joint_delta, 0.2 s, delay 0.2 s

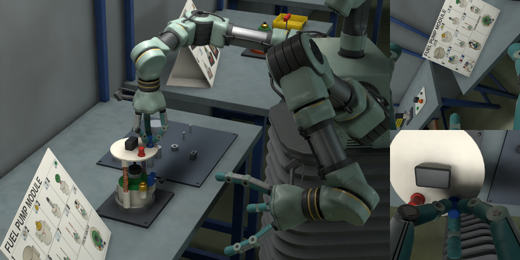R joints 99 20 -96 84 -115 107 -10, 546 -74 210, 0 1 -100, -78 -63 0, 10, tips 0 -13 146, 10 6 146, -12 6 146. L joints 135 26 108 117 40 133 35, 387 481 331, 82 -43 -37, -56 -72 -41, 142, tips 0 82 147, 71 -41 147, -71 -41 147. Torso joints 383. Base. Camera 575 1543 1062, -9 -89 -46, -100 9 2

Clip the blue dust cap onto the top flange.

R493502499503497494504490t500511494i487492492m516491491 L500499500500500500500500 B500500500
